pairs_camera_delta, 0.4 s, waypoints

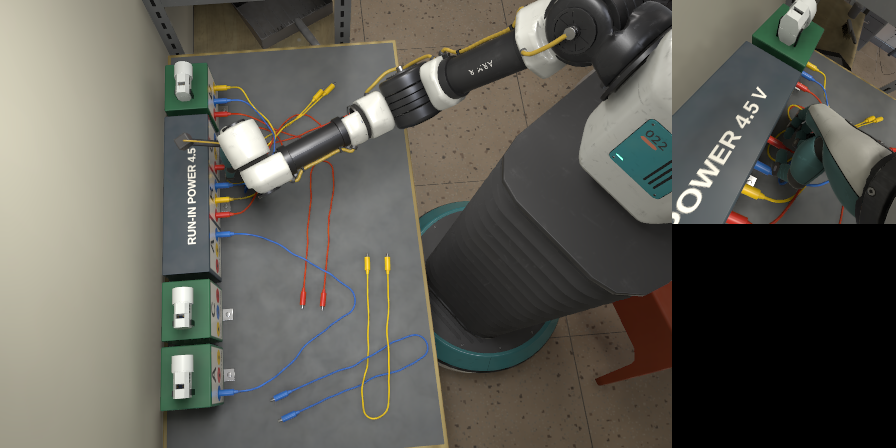R -229 -123 1126, -21 54 81, -11 -84 53, 9, tips 18 30 107, 18 64 108, 6 43 71, -10 41 60, -22 40 55. Base. Camera 1094, 0 -29 -96

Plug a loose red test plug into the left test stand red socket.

position x=+91 y=-29 z=-30 rotation rx=+4.0 ry=-9.3 rz=-11.6 grip=+1 thumb thumb_x=+0 thumb_y=-1 thumb_z=+0 index index_x=+0 index_y=+0 index_z=+0 middle middle_x=+0 middle_y=+1 middle_z=+3 ring ring_x=+0 ring_y=+1 ring_z=+4 little little_x=+1 little_y=-1 little_z=+5 | base forward=+0 left=+0 turn_left=+0.0
